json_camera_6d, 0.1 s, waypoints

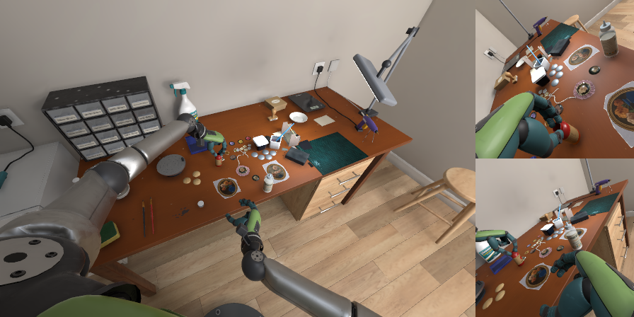R -7 187 695, -63 -15 76, 71 -52 48, 56, tips 15 11 124, 24 82 125, 6 83 125, -10 40 66, -21 39 59. L -94 -23 876, 0 69 73, -90 31 -30, 10, tips 16 -37 123, 24 -62 125, 6 -62 124, -10 -40 60, -21 -40 54. Camera 702, 0 -68 -73
{"right": {"position": [-0.007, 0.187, 0.695], "rotation": [-0.324, -0.844, -0.428, 0.707, -0.517, 0.483], "gripper": 0.056, "thumb": [0.015, 0.011, 0.124], "index": [0.024, 0.082, 0.125], "middle": [0.006, 0.083, 0.125], "ring": [-0.010, 0.040, 0.066], "little": [-0.021, 0.039, 0.059]}, "left": {"position": [-0.094, -0.023, 0.876], "rotation": [0.432, 0.656, -0.619, -0.902, 0.312, -0.299], "gripper": 0.010, "thumb": [0.016, -0.037, 0.123], "index": [0.024, -0.062, 0.125], "middle": [0.006, -0.062, 0.124], "ring": [-0.010, -0.040, 0.060], "little": [-0.021, -0.040, 0.054]}}

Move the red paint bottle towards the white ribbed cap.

{"right": {"position": [-0.006, 0.187, 0.695], "rotation": [-0.327, -0.841, -0.430, 0.700, -0.521, 0.488], "gripper": 0.057, "thumb": [0.014, 0.012, 0.124], "index": [0.023, 0.083, 0.125], "middle": [0.006, 0.083, 0.125], "ring": [-0.010, 0.040, 0.066], "little": [-0.021, 0.039, 0.059]}, "left": {"position": [-0.094, -0.023, 0.874], "rotation": [0.423, 0.659, -0.622, -0.906, 0.305, -0.294], "gripper": 0.001, "thumb": [0.019, -0.063, 0.111], "index": [0.021, -0.045, 0.119], "middle": [0.005, -0.047, 0.118], "ring": [-0.010, -0.040, 0.059], "little": [-0.021, -0.040, 0.053]}}
